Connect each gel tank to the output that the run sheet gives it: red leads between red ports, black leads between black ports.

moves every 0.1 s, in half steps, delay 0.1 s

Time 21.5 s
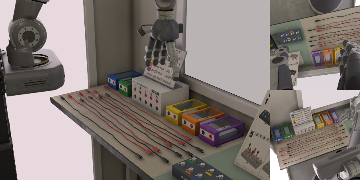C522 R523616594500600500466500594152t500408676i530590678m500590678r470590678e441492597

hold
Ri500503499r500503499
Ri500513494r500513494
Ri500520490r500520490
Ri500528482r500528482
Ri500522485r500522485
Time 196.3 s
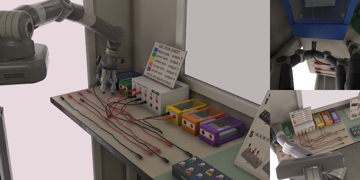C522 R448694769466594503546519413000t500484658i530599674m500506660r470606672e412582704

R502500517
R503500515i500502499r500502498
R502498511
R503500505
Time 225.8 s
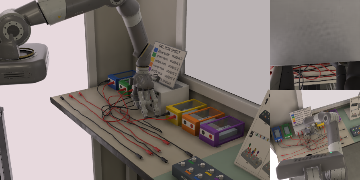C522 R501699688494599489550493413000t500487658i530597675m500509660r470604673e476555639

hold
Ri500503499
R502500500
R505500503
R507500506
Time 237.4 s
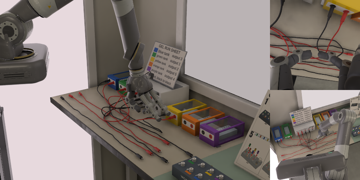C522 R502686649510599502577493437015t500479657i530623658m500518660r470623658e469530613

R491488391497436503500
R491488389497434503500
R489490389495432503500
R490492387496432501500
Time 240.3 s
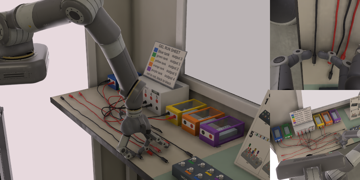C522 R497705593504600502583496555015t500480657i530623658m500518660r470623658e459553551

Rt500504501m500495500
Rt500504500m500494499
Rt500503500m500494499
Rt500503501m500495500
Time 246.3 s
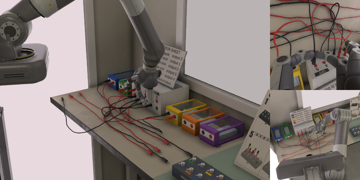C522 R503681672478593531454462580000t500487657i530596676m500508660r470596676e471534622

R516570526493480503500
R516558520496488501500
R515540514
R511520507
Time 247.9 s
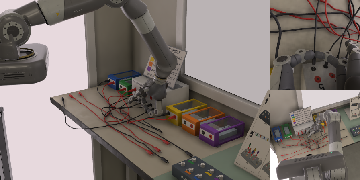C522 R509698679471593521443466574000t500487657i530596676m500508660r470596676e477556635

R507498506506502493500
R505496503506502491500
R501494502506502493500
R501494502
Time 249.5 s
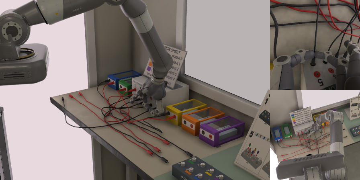C522 R512698681482594529441466573000t500486658i530594676m500508660r470594676e478552629

R512498509
R514498510503500497500
R516496512
R518496512
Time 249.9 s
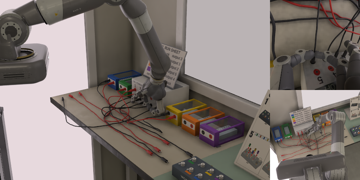C522 R513698683486593533440466573000t500486658i530594676m500508660r470594676e478552627

R522496513
R518496512
R514496510
R511496505
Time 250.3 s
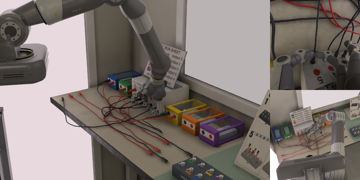C522 R513698683486593533441465573000t500486658i530594676m500508660r470594676e478552627

R507498504
R504498501
R502498500
R502498499
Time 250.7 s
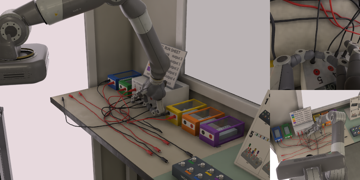C522 R513698683486593533440466573000t500486658i530594676m500508660r470594676e478551626

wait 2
R502498499i500502499r500502500
Rt500503497i500511495m500496496r500511495
R501498496t500497499i500519490m500505499r500518490
R499498496t500494500i500523486m500510500r500525484
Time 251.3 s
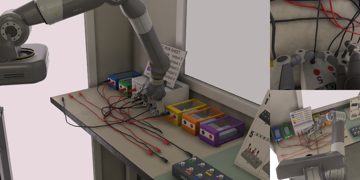C522 R513698683486593533440466572000t500486659i530597675m500508660r470598675e478551626

Rt500494500i500519487m500510501r500521485
R496500499i500514489m500507501
R496502499
R496500499r500503497e498496508
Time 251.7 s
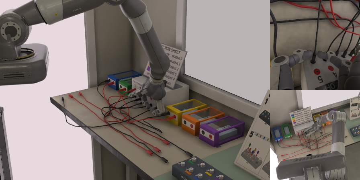C522 R513697682487593533440466572014t500481658i530621660m500517660r470622659e478551625

R496494499
R498488500r500504496
R500482500
R500476500
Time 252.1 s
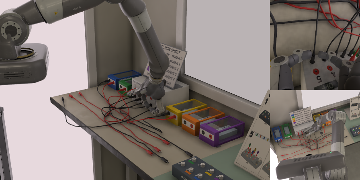C522 R512696682487593533440466572015t500480658i530625657m500518660r470622660e477549626

R499476498
R497478495r500504496
R496478489500504502500
R493478484500510502500
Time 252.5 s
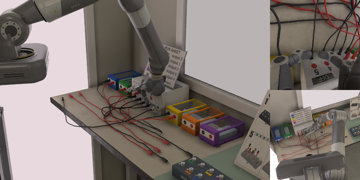C522 R512691681487593533440466572015t500480658i530625657m500518660r470622659e476545625

R492474480498520500500
R489470475498530500500
R491466469498542500500
R492466465496550499500
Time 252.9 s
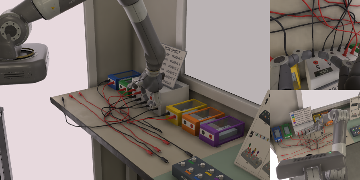C522 R510685677492594534451467581015t500480658i530625657m500518660r470622659e473538622

R490468463496562501500
R491470461496570501500
R494472457494574501500
R494476455493574503500
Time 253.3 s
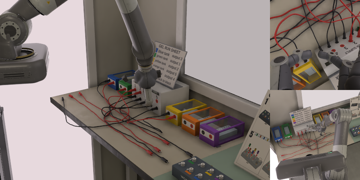C522 R509678669507595531493469595015t500480658i530625657m500518660r470622659e466526620

R496480456495574503500
R498482454495574503500
R501486451495574505500
R503488453497574505500e460484575
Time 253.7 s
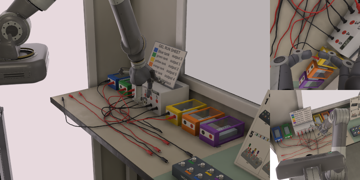C522 R508674660519596522541472587015t500480658i530625657m500518660r470622659e458517627

R505490454497572503500e459494585
R505494454497572503500e461506596
R507496454497572505500e464518602
R511500453499572506500e467532603
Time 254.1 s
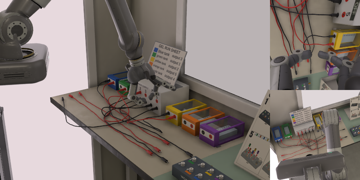C522 R509671647524597506586476545015t500480658i530625657m500518660r470622659e450515643

R513502452499574506500e473544596
R513502452499574506500e482552584
R515504452499574504500e491556572
R515506452501574504500e503560558
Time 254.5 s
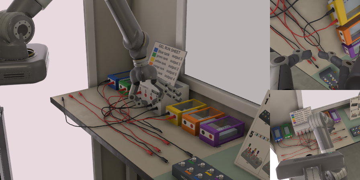C522 R511671638520598495598480497015t500480658i530625657m500518660r470622659e444524662

R516508450503574505500e512562544
R520510451503574503500e520562529
R520512451501576502500
R521512454503576503500
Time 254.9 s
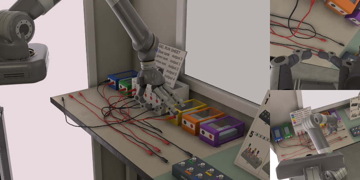C522 R515673625510599487577484438015t500480658i530625657m500518660r470622659e447537672

R523514454504574501500
R524516452504574499500
R523516454504574499500m500499500
R527516457504574499500
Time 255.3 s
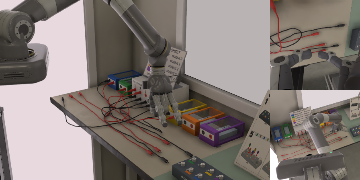C522 R520676615501599487530487406015t500480658i530625657m500518660r470622659e455550672

R529518457505576497500e538554478
R528518459505576497500e537554476
R530518462505574497500e536552471
R533520465503572495500
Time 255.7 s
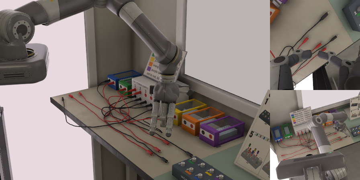C522 R526680606495600492473491404015t500480658i530625657m500517660r470622659e463562667

R537520466503566495500
R538520470503558497500
R537518476501546496500
R535518484501534496500
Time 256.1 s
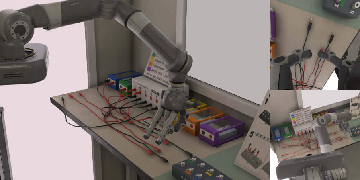C522 R533684599495600496433494426015t500480658i530625657m500517660r470622659e470572659

R531516489501524496500
R529512490499514498500
R526510496
R521506499500502498500
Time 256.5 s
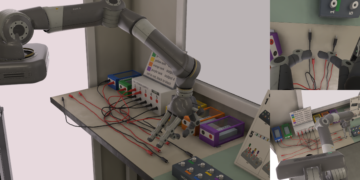C522 R540688596496600498417495445015t500480658i530625657m500517660r470622659e474578654

R516506500
R513504499
R506502499
hold
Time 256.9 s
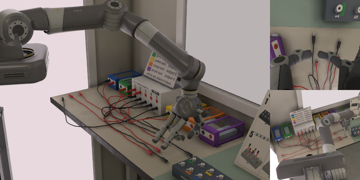C522 R545689595496600498416496446015t500480658i530625657m500517660r470622659e475581652

hold
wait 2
R500514500500498500500
R500532500
R502542500e501534496
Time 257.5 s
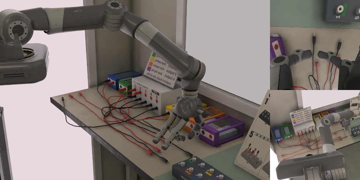C522 R545690595496600498416496446015t500480658i530625657m500517660r470622659e475581651

R500544502500498500500
R500540502
R500536500
R498530500
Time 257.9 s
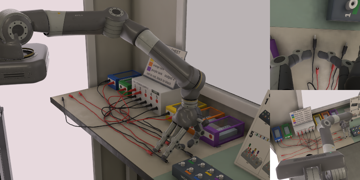C522 R545700596496600498417496445015t500480658i530625657m500517660r470622659e476588650

R500526500
R500514500
hold
hold
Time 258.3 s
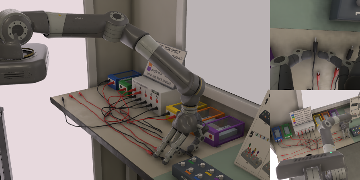C522 R545705596496600498417496445014t500480658i530625657m500517660r470622659e476591649

hold
Rt500505500m500495500r500503497
hold
Rm500495500
Rt500504500m500495500
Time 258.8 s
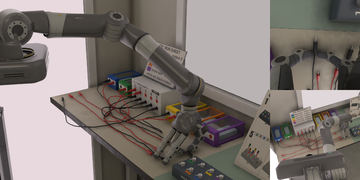C522 R545705596497600498417496445009t500483657i530625657m500514660r470621660e476591649

Rm500495500
Rt500503501m500495500
Rt500499500m500498499r500503497
Rt500503499i500496504m500494497r500501499
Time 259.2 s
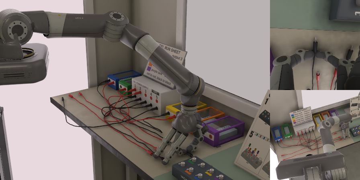C522 R545705596497600498417496445001t500486658i530625657m500510661r470621660e476591649

R500492500t500503498i500493506r500499501
R500476500i500493506r500498501
R502462500i500495504r500498501
R502458500t500503498i500494505m500495497r500498502
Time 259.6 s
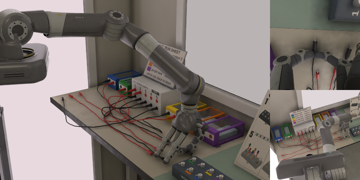C522 R545703596496600498417496445000t500486658i530619662m500508660r470619662e476590649

R500470500t500504498i500493505m500494497r500492505
R500486502i500493505m500493496
Rt500505498i500496503m500492496r500492506
Rt500505497i500494504m500492495r500492505
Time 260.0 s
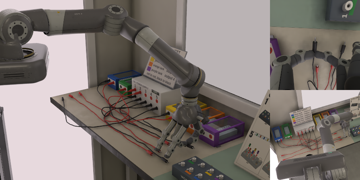C522 R545696596497600498417496445000t500486658i530612667m500508660r470612667e476585651

Rt500506497i500494504m500491495r500492505
R493490496
R478472489i500496502r500493504e492478517
R456448486500498500500e488460526
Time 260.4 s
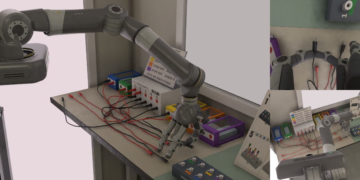C522 R544696595496600498417496445000t500487658i530606671m500508660r470603672e475584651

R436428485500494502500i500497502r500494503
R419414495499488504500i500495502
R409410509499484504500
R405414529499478506500i500497501r500498501
